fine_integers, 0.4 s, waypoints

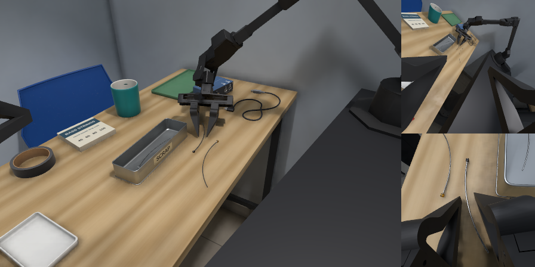R 448 -194 11, -36 56 -74, 85 53 -2, 21. L 303 246 293, 26 -90 -36, -82 -40 41, 66. Camera 44 279 415, 55 -63 -55, -76 -65 -1
44835,-19403,1105,-12014,-21442,-4398,2095,30296,24595,29320,18779,-8374,9040,6600

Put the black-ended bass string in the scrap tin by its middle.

44840,-19458,1093,-12041,-21424,-4359,141,30312,24596,29306,18782,-8374,9038,6600
